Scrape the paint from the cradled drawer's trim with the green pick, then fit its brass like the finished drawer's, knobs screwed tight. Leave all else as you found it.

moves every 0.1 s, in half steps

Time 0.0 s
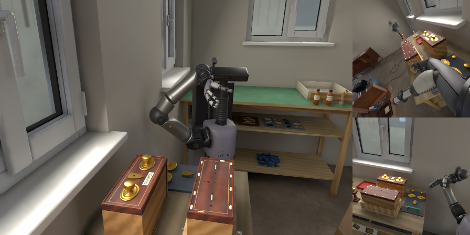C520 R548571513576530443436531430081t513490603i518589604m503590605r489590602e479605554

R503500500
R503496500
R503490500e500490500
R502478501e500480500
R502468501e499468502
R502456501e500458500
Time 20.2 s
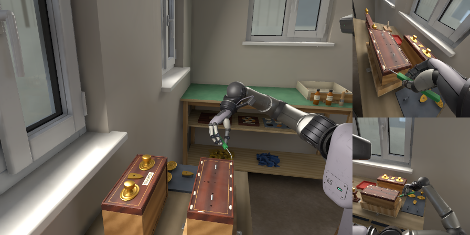C520 R540598461514591461407499463007t513527605i518548606m503547605r489542603e611590525

R493500442
R486500423t498513496i500492497m501497499r500498499
R483500414
R483500408
R483500408
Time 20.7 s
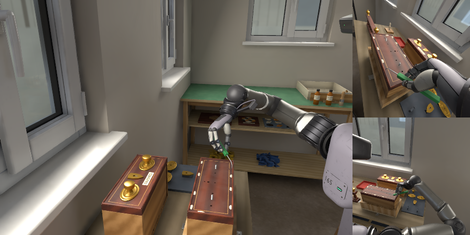C520 R537598447515591461407499463008t512527605i518547605m504547606r489542603e603584524

R483500408
R483500408
R483500408
R483498408
R483498408500500500500
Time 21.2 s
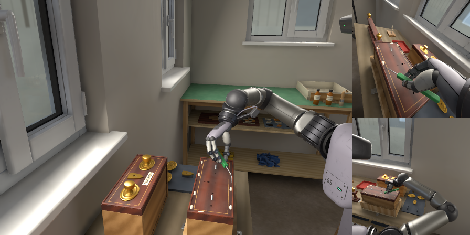C520 R534598429515591461407499463008t512527605i518547605m504547606r489542603e589574517

R484500406
R484500406
R484500406e439464439
R483500408e441468436
R483500408e444472433
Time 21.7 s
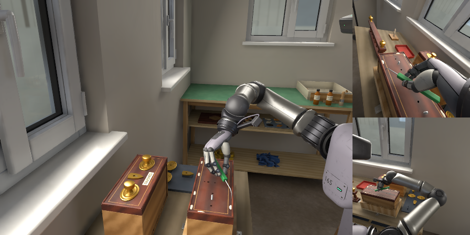C520 R530598411515591461407499463008t512527605i518547605m504547606r489542603e576565505

R484500409
R480498414
R466498441
R448500472
R433500499t500514495i499493497
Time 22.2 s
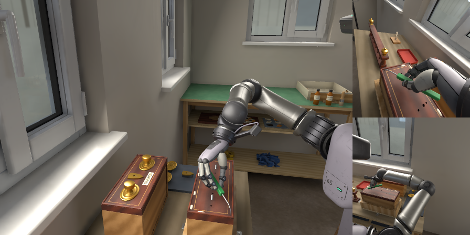C520 R524598397515591461407500463008t512527605i518547605m504547606r489542603e568561493

R426498511
R423498514e482518485
R423500514r501497498e480520483
R423500514e480520481
R428500515e481518479
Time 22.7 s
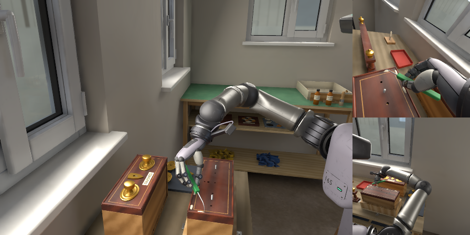C520 R508598399515591461407500463008t512527604i518547605m504547606r489542602e564564489

R447498511
hold
hold
Rt501513496
hold
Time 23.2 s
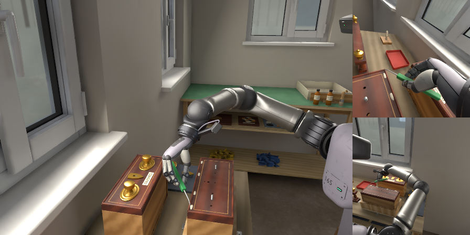C520 R502598401515591461407499463008t512527604i518547605m504547606r489542602e562565487

hold
hold
hold
R504500498
hold
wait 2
